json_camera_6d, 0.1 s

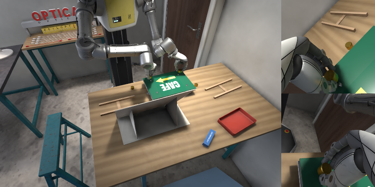R 65 -125 1120, 4 70 71, 36 -67 64, 18, tips 16 33 134, 25 68 135, 7 67 134, -11 47 60. L 298 -179 1161, 4 70 71, -100 5 1, 18, tips 16 -33 134, 26 -67 136, 7 -67 135, -11 -47 60. Base. Camera 819, -4 -70 -71
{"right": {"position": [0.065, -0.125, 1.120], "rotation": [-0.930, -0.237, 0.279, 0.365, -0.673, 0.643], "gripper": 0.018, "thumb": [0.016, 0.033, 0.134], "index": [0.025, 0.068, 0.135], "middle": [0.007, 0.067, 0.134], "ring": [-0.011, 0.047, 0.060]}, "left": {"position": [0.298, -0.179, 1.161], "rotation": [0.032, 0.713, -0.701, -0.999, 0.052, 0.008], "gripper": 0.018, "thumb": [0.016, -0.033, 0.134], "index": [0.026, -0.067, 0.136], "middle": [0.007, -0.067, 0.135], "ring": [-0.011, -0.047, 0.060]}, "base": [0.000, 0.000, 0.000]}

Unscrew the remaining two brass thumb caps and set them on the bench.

{"right": {"position": [0.058, -0.125, 1.120], "rotation": [-0.857, -0.340, 0.386, 0.513, -0.624, 0.589], "gripper": 0.003, "thumb": [0.014, 0.051, 0.128], "index": [0.024, 0.058, 0.132], "middle": [0.007, 0.060, 0.131], "ring": [-0.011, 0.047, 0.060]}, "left": {"position": [0.306, -0.182, 1.162], "rotation": [-0.046, 0.715, -0.697, -0.998, -0.004, 0.062], "gripper": 0.003, "thumb": [0.016, -0.053, 0.127], "index": [0.023, -0.054, 0.131], "middle": [0.006, -0.061, 0.133], "ring": [-0.011, -0.047, 0.060]}, "base": [0.000, 0.000, -0.001]}
